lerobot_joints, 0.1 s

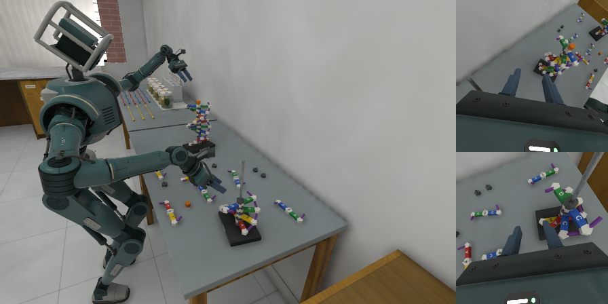R joints 67 79 -74 107 -118 43 30, 547 -385 912, 71 10 -70, 15 -99 1, 44. L joints 60 75 -20 92 -77 89 -22, 479 413 1131, 55 -46 -70, -64 -77 0, 44. Torso joints 336. Base. Camera 412 -1098 1429, 19 87 -46, 98 -20 4
{"right_j1.pos": 66.8, "right_j2.pos": 78.6, "right_j3.pos": -73.8, "right_j4.pos": 107.1, "right_j5.pos": -117.6, "right_j6.pos": 43.0, "right_j7.pos": 29.7, "right_grip.pos": 40, "left_j1.pos": 59.9, "left_j2.pos": 75.0, "left_j3.pos": -20.2, "left_j4.pos": 92.2, "left_j5.pos": -76.8, "left_j6.pos": 89.0, "left_j7.pos": -22.5, "left_grip.pos": 40, "t1.pos": 336.0, "forward.pos": 0.0, "left.pos": 0.0, "turn_left.pos": 0.0}

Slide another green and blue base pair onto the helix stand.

{"right_j1.pos": 65.8, "right_j2.pos": 78.9, "right_j3.pos": -74.4, "right_j4.pos": 104.8, "right_j5.pos": -100.9, "right_j6.pos": 37.6, "right_j7.pos": 6.1, "right_grip.pos": 40, "left_j1.pos": 59.9, "left_j2.pos": 75.0, "left_j3.pos": -20.2, "left_j4.pos": 92.2, "left_j5.pos": -76.8, "left_j6.pos": 88.9, "left_j7.pos": -22.5, "left_grip.pos": 40, "t1.pos": 336.0, "forward.pos": 0.0, "left.pos": -0.1, "turn_left.pos": 0.0}
